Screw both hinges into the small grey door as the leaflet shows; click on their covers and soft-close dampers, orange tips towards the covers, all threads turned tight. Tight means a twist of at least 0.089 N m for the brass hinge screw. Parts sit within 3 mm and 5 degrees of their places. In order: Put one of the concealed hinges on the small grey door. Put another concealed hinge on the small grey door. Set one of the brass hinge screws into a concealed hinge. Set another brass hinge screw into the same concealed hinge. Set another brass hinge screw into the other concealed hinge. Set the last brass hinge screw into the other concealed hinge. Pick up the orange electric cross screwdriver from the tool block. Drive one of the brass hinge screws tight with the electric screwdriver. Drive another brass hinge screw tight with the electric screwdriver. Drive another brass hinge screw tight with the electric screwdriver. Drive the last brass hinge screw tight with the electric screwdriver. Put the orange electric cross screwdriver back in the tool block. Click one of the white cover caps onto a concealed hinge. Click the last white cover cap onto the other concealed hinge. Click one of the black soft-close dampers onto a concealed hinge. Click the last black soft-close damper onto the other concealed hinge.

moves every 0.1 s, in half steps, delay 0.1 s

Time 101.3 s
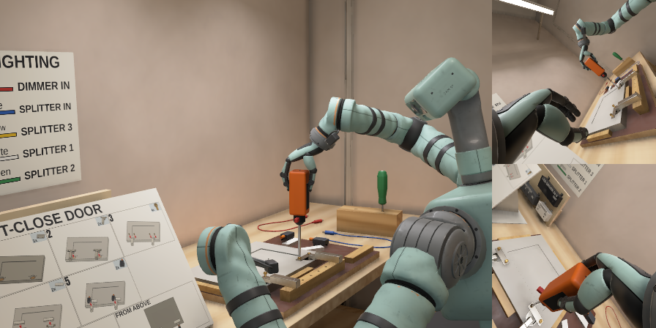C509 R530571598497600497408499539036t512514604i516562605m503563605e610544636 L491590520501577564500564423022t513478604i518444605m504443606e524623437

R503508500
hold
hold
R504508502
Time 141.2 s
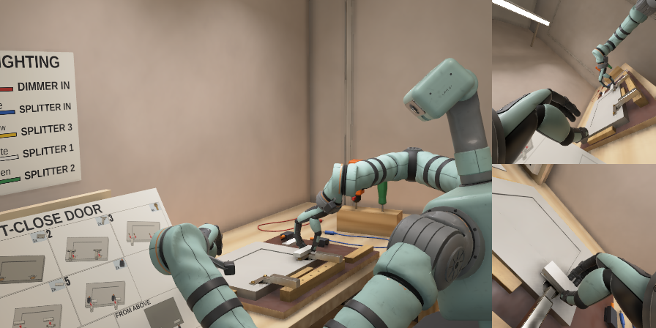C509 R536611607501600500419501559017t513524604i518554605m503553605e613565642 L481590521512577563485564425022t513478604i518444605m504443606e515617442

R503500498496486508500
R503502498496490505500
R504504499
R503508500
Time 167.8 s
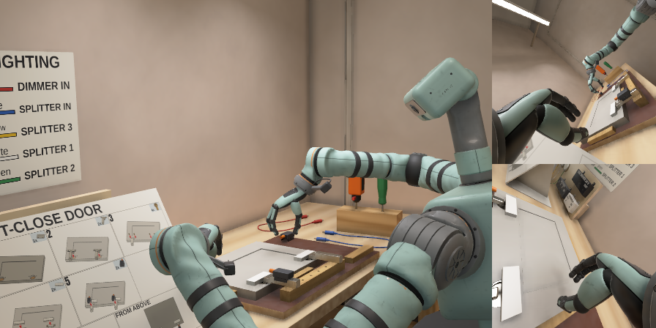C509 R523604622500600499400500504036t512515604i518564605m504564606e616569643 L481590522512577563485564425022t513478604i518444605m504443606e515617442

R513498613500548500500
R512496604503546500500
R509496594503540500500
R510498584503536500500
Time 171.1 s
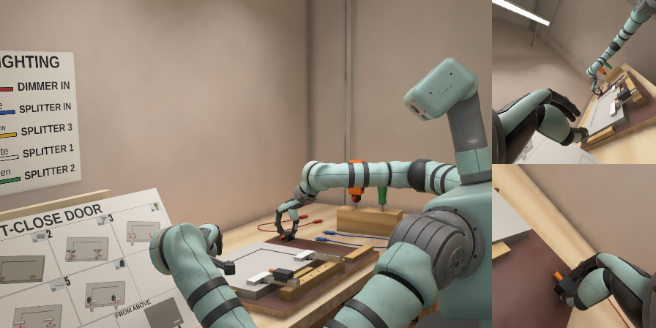C509 R527618663500600500420500560020t513522604i517554605m504554605e621573644 L481590522512577563485564425022t513478604i518444605m504443606e515617442

Ri500481493m500489496
hold
hold
hold
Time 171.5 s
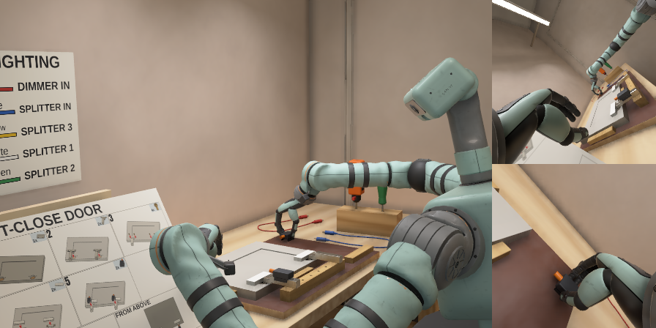C509 R527618663500600500420500560019t513523604i519554605m503554606e621573644 L481590522512577563485564425022t513478604i518444605m504443606e515617442

R503480500
R503458498
R501440487500506500500
R498432472500518500500
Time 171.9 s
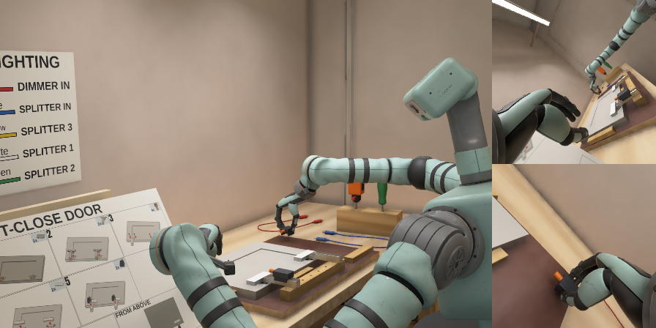C509 R527610662500600500421500561019t513523604i519554605m503554606e621570644 L481590522512577563485564425022t513478604i518444605m504443606e515617442

R493452444500538500500
R488478420500554500500
R488492413500560500500
R488496416500560500500
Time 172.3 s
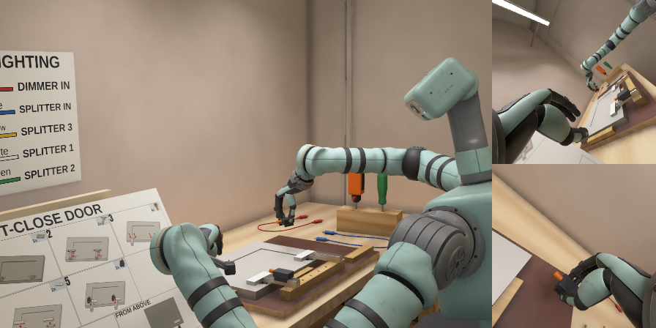C509 R525604650500600500443500582019t513523604i519554605m503554606e615565642 L481590522512577563485564425022t513478604i518444605m504443606e515617442

R488496420500556500500
R490496426500550500500
R493498434502546499500
R494498439500542497500
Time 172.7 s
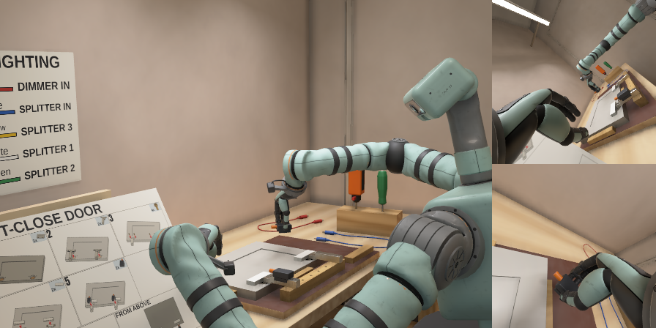C509 R522604633499600500480500598019t513523604i519554605m503554606e601558635 L481591522512577563485564425022t513478604i518444605m504443606e515616442

R494500446499538498500
R494504453498532501500
R497514468500522500500
R501524484500512500500
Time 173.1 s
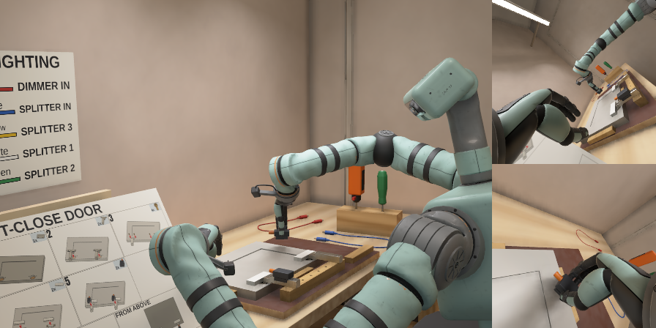C509 R520606622500600501508499600019t513523604i519554605m503554606e588552624 L481591521512577563485564425022t513478604i518444605m504443606e515616442

R503528493
R503524498
R504516499
R503512500
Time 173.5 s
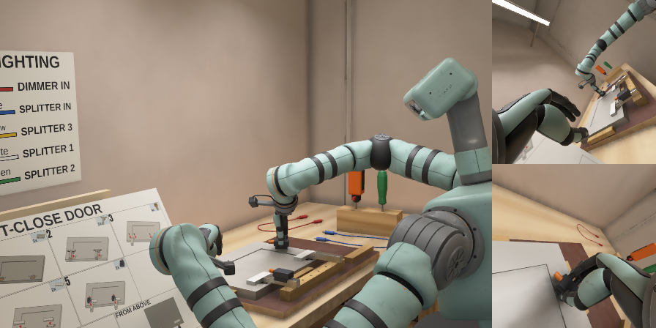C509 R520612621500600500511500599019t513523604i519554605m503554606e587554624 L481591522512577563485564425022t513478604i518444605m504443606e515616442

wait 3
Rt502522493i498485495m501491497
Rt500508498i499495499m500497499
Rt500499500i500501500m500501500
Rt500499500i501501500
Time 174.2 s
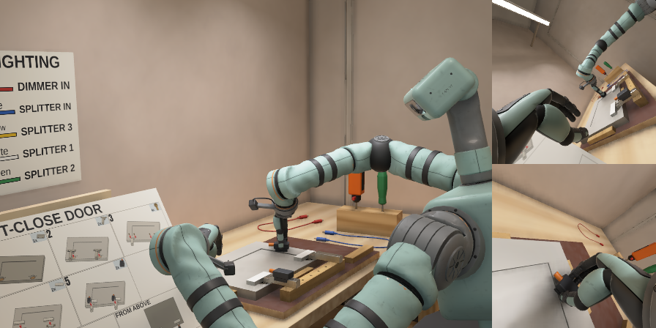C509 R520612621500600500510500599021t513521604i518555606m503555606e587555624 L481591521512577563485564425022t513478604i518444605m504443606e515617442

Rt500499500i501502500m500502500
Rt500499500i501502500m500502500
Rt500495500i500506500m500507500
Rt500493500i499507500m500508500
Rt500496500
Rm500502500
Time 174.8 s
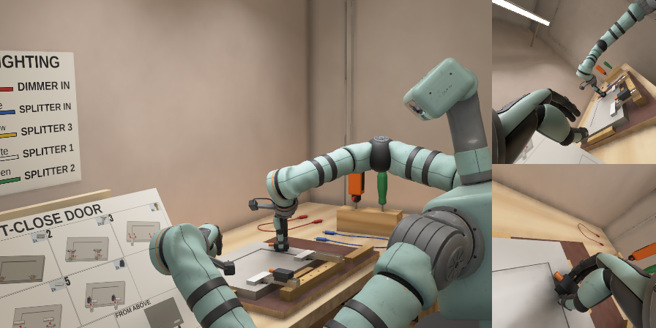C509 R520613621500600500510500599035t512515604i518562606m503563606e587555624 L481591521512577563485564425022t513478604i518444605m504443606e515616442

Rm500500499
hold
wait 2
R504478499500498500500
R504460499500490500500
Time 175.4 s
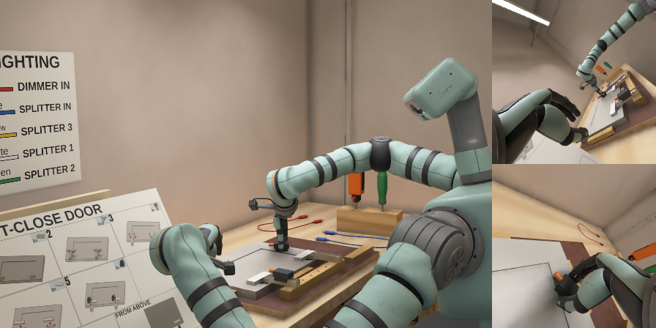C509 R520612621500600500510500599036t512515604i518564606m503563605e587555624 L481591521512577563485564425022t513478604i518444605m504443606e515616442

R503460500500470500500
R503468500500450500500
R503478500500434500500
R503486500500424500500
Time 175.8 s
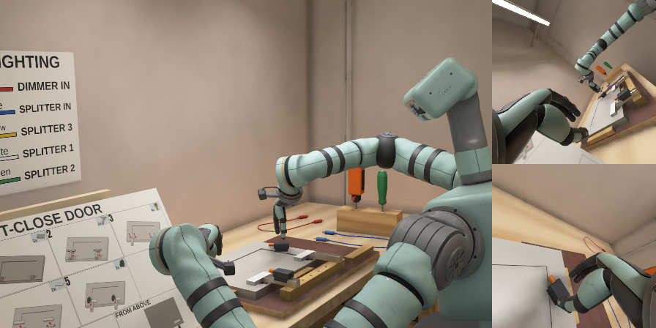C509 R520604621500600500475500597036t512515604i518564606m503563605e594555630 L481590521512577563485564425022t513478604i518444605m504443606e515617442

R503492500498420501500
R504496499498418501500
R503496498500418500500
R502498499500418500500
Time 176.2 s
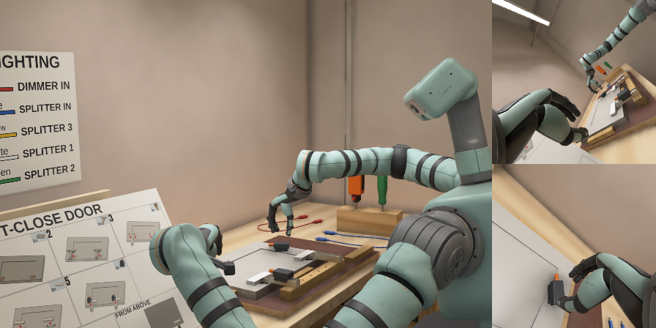C509 R520604620500600500428500570036t512515604i518564606m503563605e603562637 L481590522512577563485564425022t513478604i518444605m504443606e515617442

R503498500498418501500
R503498500498418501500
R503498500498418501500
R503500500497418500500
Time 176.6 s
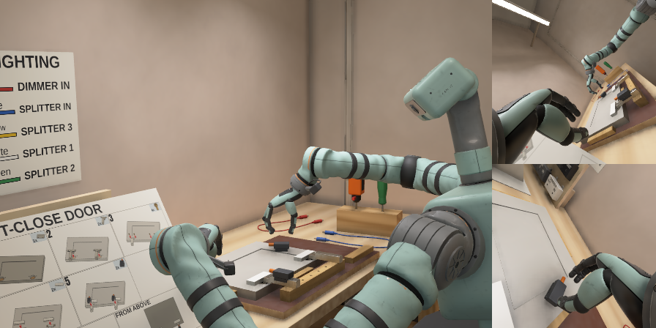C509 R520603620500600501401500515036t512515604i518564606m503563605e612570642 L481590522512577563485564425022t513478604i518444605m504443606e515617442

R502500499497418500500
R502498499498418501500
R502496499498418501500
R502498499500418500500
